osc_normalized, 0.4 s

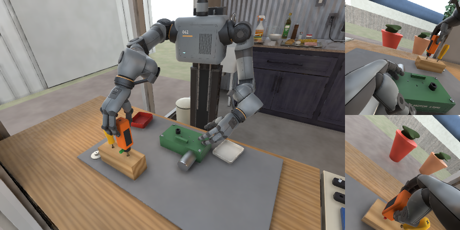R 781 -46 204, 1 1 -100, 99 -17 0, 36, tips 17 20 124, 26 72 124, 6 72 125, -13 41 60. L 553 183 85, 9 -79 -61, -100 -9 -3, 80, tips 17 1 123, 28 -95 125, 6 -95 124, -13 -41 67. Camera 1143 325 548, -76 -38 -53, -42 91 -4

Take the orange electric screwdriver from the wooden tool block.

[0.001, -0.002, 0.015, 0.000, 0.000, 0.000, 0.56, 0.000, 0.000, 0.000, 0.000, 0.000, 0.000, 0.000, 0.000, 0.000, 0.000, 0.006, -0.015, 0.000, 0.000, 0.000, 0.000, 0.000, 0.000, -0.65, 0.000, 0.000, 0.000, 0.000, 0.000, 0.000, 0.000, -0.005, 0.006, 0.000, 0.000, 0.000]
